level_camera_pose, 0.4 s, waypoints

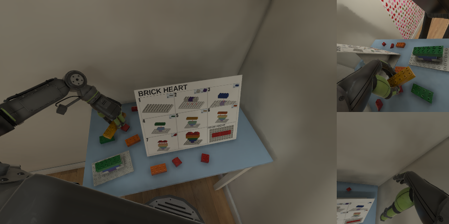R 249 102 442, 0 100 -1, 25 1 97, 96, tips 15 -12 123, 21 106 124, 4 106 125, -13 107 122, -28 104 102. L -229 550 344, 0 100 1, -94 0 35, 27, tips 15 -26 125, 24 -67 125, 7 -68 125, -10 -43 56, -22 -42 51. Base. Camera 651, 0 80 59, 100 0 0
R562525360500600499525501597096t500500500i500500500m500500500r500500500l500500500 L443637336500600501406500535027t500500500i500500500m500500500r500500500l500500500 B500500500

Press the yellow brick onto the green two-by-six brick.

L445636326500600501439499579012t501488497i499507498m500504499r500501500l501500500
